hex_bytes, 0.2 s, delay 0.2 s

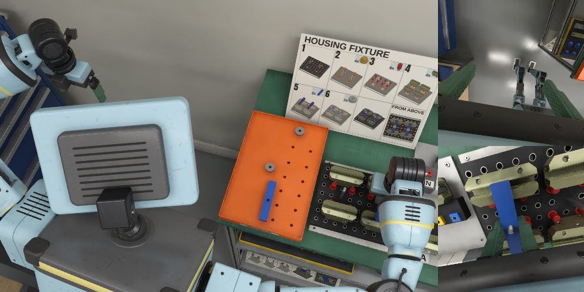R 370 1207 417, 0 100 0, -95 0 31, 24. L -438 933 644, 0 100 0, 94 0 -35, 110. Base. Camera 1294, -7 89 45, 100 8 0

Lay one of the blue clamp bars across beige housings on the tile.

7FF7FE816800800800A64800800800800800800000800800800
